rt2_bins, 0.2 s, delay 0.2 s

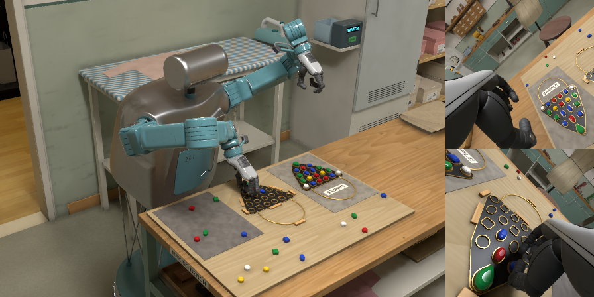R 415 -23 837, 1 1 -100, 96 -28 0, 6, tips 15 33 101, 17 65 108, 6 43 71. L 448 292 1117, 1 -1 -100, -98 19 -1, 21, tips 16 -22 107, 17 -72 108, 6 -44 74. Base. Camera 1322 -1333 1842, -54 70 -46, 79 62 1

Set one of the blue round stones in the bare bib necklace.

0 128 128 128 128 128 128 223 129 126 130 128 128 128 128 128 128 128 128 128 128 128 128 198 128 128 128 128 128 128 128 128 128 128 128 128
